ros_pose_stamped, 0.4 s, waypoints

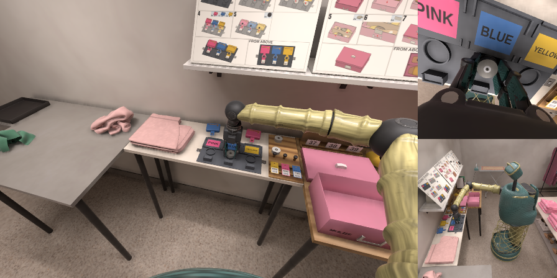R 756 -67 33, 0 0 -100, -19 -98 0, 39. Base. Camera 135 5 635, 76 5 -65, 6 -100 0
pose: {position: {x: 0.7562, y: -0.0671, z: 0.0325}, orientation: {x: 0.995, y: -0.097, z: -0.002, w: 0.000}}
gripper: {position: 0.0385}
base: {forward: 0.0000, left: 0.0000, turn_left: 0.000}

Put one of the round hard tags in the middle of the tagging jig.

pose: {position: {x: 0.7559, y: -0.0673, z: 0.0322}, orientation: {x: 0.995, y: -0.101, z: -0.005, w: 0.000}}
gripper: {position: 0.0547}
